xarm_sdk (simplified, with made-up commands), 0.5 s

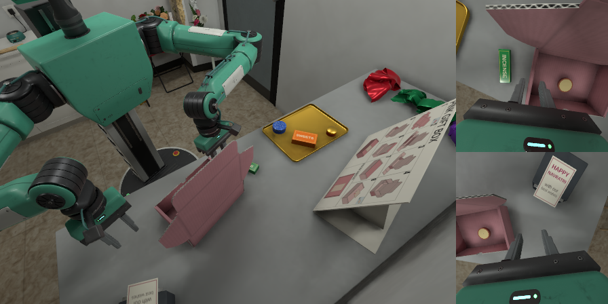R 584 -303 180, 18 1 -98, -2 -100 -1, 41. L 597 39 125, 21 0 -98, -1 -100 -1, 30. Base. Camera 933 -253 695, -46 44 -77, 77 63 -9
right.set_servo_cartesian([584.3, -302.7, 179.8, -179.5, -10.3, -1.1])
right.set_gripper_position(313)
left.set_servo_cartesian([597.1, 38.8, 125.4, -179.5, -11.9, -0.9])
left.set_gripper_position(231)
base.move(0.0, 0.0, 0.0)

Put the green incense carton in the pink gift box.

right.set_servo_cartesian([584.1, -302.0, 180.2, -179.6, -10.3, -1.1])
left.set_servo_cartesian([597.6, 112.5, 109.1, -180.0, -12.1, 6.0])
left.set_gripper_position(440)
base.move(0.1, 0.1, 0.0)
